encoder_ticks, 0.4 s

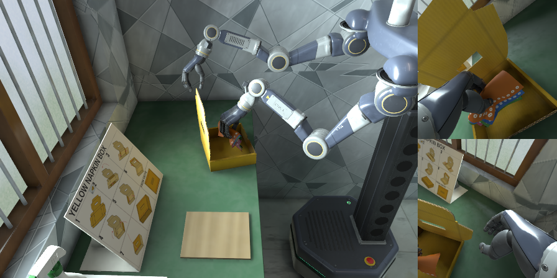R joints 3 80 5 29 18 -82 -5, 728 -153 1030, -16 31 -94, 98 17 -11, 28, tips 15 25 124, 21 68 125, 4 68 126, -13 69 121, -28 71 110. L joints -21 42 -14 76 -16 -89 41, 582 1 900, 0 0 -100, -98 -20 0, 4, tips 15 -40 124, 20 -60 125, 4 -57 127, -12 -51 121, -27 -53 109. Torso joints 573. Base. Camera 560 1091 1730, 8 -78 -62, -100 -6 -6
2078,2954,2107,2379,2251,1120,1989,28,15,25,124,21,68,125,4,68,126,-13,69,121,-28,71,110,1814,2525,1888,2910,1869,1031,2514,4,15,-40,124,20,-60,125,4,-57,127,-12,-51,121,-27,-53,109,573,0,0,2048

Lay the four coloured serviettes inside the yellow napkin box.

2078,2954,2107,2378,2251,1120,1989,28,15,25,124,21,67,125,4,68,125,-13,69,121,-27,71,110,1818,2506,1885,2888,1881,1081,2500,0,20,-72,108,20,-46,119,5,-42,120,-11,-48,120,-27,-53,109,573,0,0,2048
